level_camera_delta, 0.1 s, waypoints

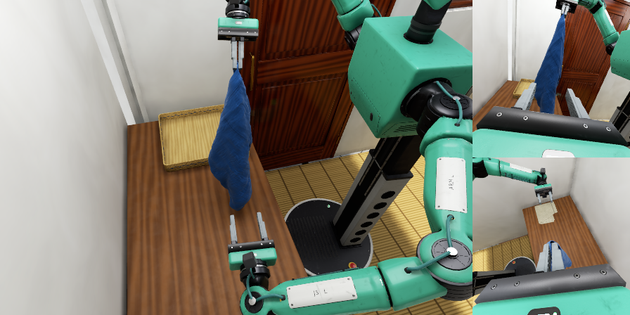R 6 418 725, 0 73 -68, -100 -7 -7, 4. L 30 656 367, -12 0 99, 99 0 12, 60. Base. Camera 1944, 1 75 67, 100 -1 0

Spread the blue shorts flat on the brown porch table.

R500499500500500500499 L501500499500500500500
